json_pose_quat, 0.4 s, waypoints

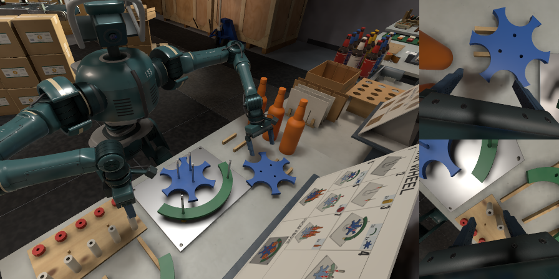R 355 -232 136, 0 2 -100, 90 -43 0, 60. L 490 341 64, 41 -4 -91, -26 -96 -7, 110. Base. Camera 765 -373 724, -48 59 -65, 76 65 3
{"right": {"position": [0.355, -0.232, 0.136], "rotation": [0.007, -0.846, -0.532, -0.007], "gripper": 0.060}, "left": {"position": [0.490, 0.341, 0.064], "rotation": [0.008, -0.968, 0.135, -0.212], "gripper": 0.110}, "base": [0.000, 0.000, 0.000]}

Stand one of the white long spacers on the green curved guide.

{"right": {"position": [0.351, -0.242, 0.116], "rotation": [0.005, -0.849, -0.529, -0.002]}, "left": {"position": [0.489, 0.341, 0.063], "rotation": [0.007, -0.968, 0.140, -0.210]}}
